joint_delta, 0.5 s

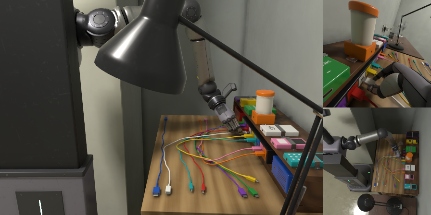R joints 147 70 -46 92 83 55 30, 85 -622 47, -6 -58 -81, -100 9 1, 6, tips 13 26 105, 13 51 106, 5 38 53, -9 36 47. Torso joints 829. Base. Camera -808 -349 392, 96 1 -28, 0 -100 -1

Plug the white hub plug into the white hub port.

R499506501483505499485494t501512497i502489497m500500500r500499500 B500500500
